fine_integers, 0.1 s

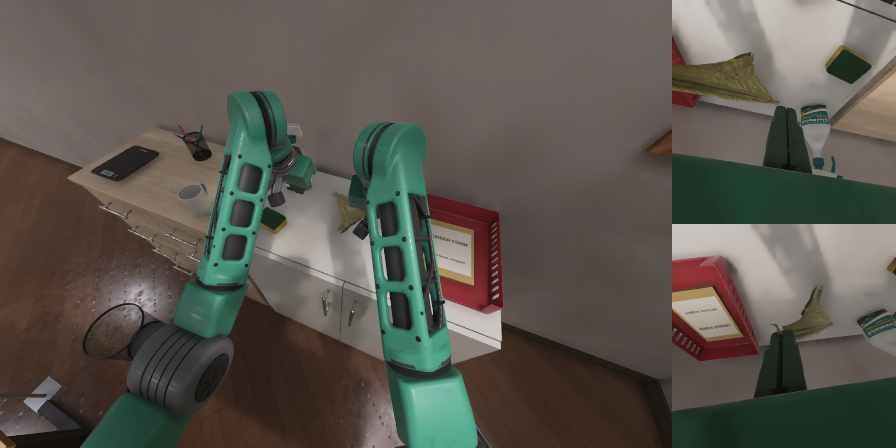R 624 78 354, 36 7 -93, -17 98 0, 2. L 624 272 360, 37 0 -93, 0 100 0, 0. Base. Head 23 52. Camera 270 30 759, 57 24 -79, 38 -92 0
62362,7846,35387,-2413,27527,522,216,62422,27215,36027,35,27596,62,0,0,0,0,3929,9061

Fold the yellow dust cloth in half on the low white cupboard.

62517,7488,34641,-2409,27584,493,0,62729,27016,34930,41,27659,40,0,4,3,-3,3929,9061
